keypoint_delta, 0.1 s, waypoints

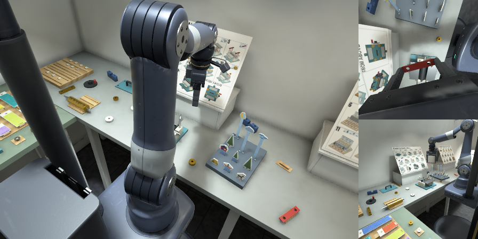R 89 476 671, 1 100 0, -16 0 -99, 83. Base. Camera 702, 3 66 75, 100 -5 0

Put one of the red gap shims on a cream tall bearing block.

R467506513504500489492501512 B500499500
